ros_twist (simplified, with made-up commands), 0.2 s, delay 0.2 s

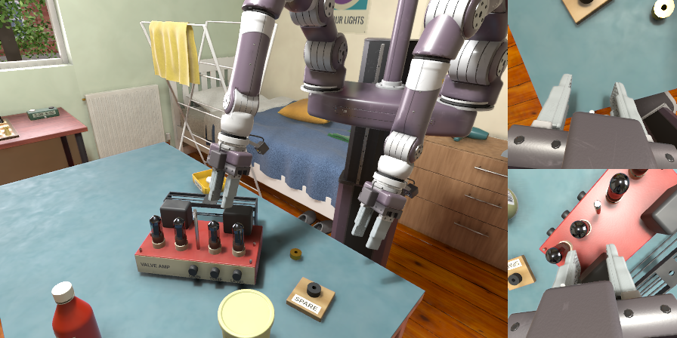R 503 -288 187, 30 -9 -95, -30 -95 -1, 35. L 386 33 108, 34 -15 -93, -75 -64 -17, 50. Base. Camera 1017 51 573, -80 -39 -45, -45 90 1

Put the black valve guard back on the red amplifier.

right_twist: {linear: {x: -0.163, y: -0.098, z: -0.039}, angular: {x: -0.11, y: 0.13, z: -1.27}}
right_gripper: {position: 0.035}
left_twist: {linear: {x: 0.002, y: -0.001, z: -0.001}, angular: {x: 0.00, y: 0.00, z: 0.00}}
left_gripper: {position: 0.050}
cmd_vel: {linear: {x: 0.000, y: 0.000}, angular: {z: 0.00}}
